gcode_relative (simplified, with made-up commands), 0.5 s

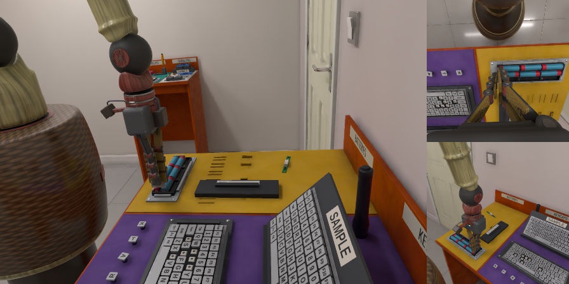R 344 -176 56, 1 0 -100, 40 91 0, 1. Camera 346 -828 394, 20 90 -39, 96 -25 -11

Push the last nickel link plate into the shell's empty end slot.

G91 G1 X0.3 Y1.6 Z-13.1 A0.0 B0.0 C0.0 S0.3
